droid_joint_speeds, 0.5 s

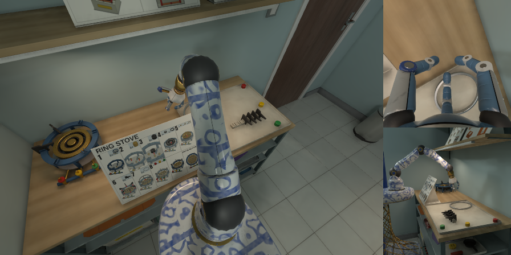R joints 14 45 -3 85 34 39 17, 656 -86 939, 33 24 -91, 54 -84 -3, 37, tips 0 -27 147, 23 13 146, -23 13 147. Torso joints 582. Base. Camera 6 116 1600, 55 -28 -79, -46 -89 0

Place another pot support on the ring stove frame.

[0.01, 0.00, 0.00, 0.00, 0.00, 0.00, -0.01, 0.74, 0.000, 0.000, 0.000, 0.000, 0.000, 0.000, 0.000, 0.000, 0.000, 0.000, 0.000, -0.021, 0.000]
